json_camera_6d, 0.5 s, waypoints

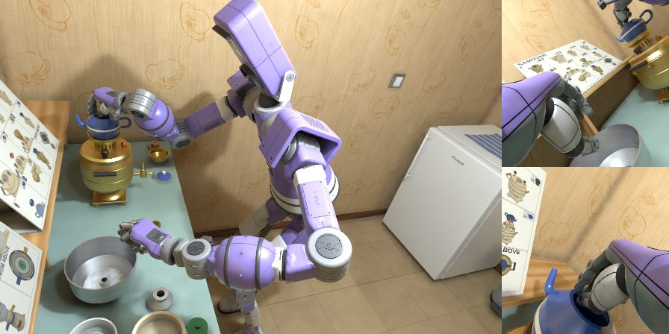R -512 -176 1132, -62 46 64, -59 -81 1, 0, tips 14 39 124, 24 53 125, 5 55 124, -11 43 56. L -308 194 897, -69 39 61, 58 80 14, 34, tips 15 -23 124, 24 -71 125, 6 -71 125, -10 -40 66. Base. Camera 909, 16 -81 -56
{"right": {"position": [-0.512, -0.176, 1.132], "rotation": [-0.522, 0.370, -0.769, -0.590, -0.808, 0.012], "gripper": 0.000, "thumb": [0.014, 0.039, 0.124], "index": [0.024, 0.053, 0.125], "middle": [0.005, 0.055, 0.124], "ring": [-0.011, 0.043, 0.056]}, "left": {"position": [-0.308, 0.194, 0.897], "rotation": [0.432, -0.448, 0.782, 0.577, 0.804, 0.142], "gripper": 0.034, "thumb": [0.015, -0.023, 0.124], "index": [0.024, -0.071, 0.125], "middle": [0.006, -0.071, 0.125], "ring": [-0.010, -0.040, 0.066]}, "base": [0.000, 0.000, 0.000]}

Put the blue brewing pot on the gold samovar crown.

{"right": {"position": [-0.513, -0.169, 1.138], "rotation": [-0.522, 0.371, -0.768, -0.591, -0.807, 0.012], "gripper": 0.000, "thumb": [0.014, 0.039, 0.124], "index": [0.024, 0.053, 0.125], "middle": [0.005, 0.055, 0.124], "ring": [-0.011, 0.043, 0.056]}, "left": {"position": [-0.307, 0.194, 0.897], "rotation": [0.432, -0.448, 0.782, 0.577, 0.804, 0.142], "gripper": 0.034, "thumb": [0.015, -0.023, 0.124], "index": [0.024, -0.071, 0.125], "middle": [0.007, -0.072, 0.125], "ring": [-0.010, -0.040, 0.066]}, "base": [0.000, 0.000, 0.000]}
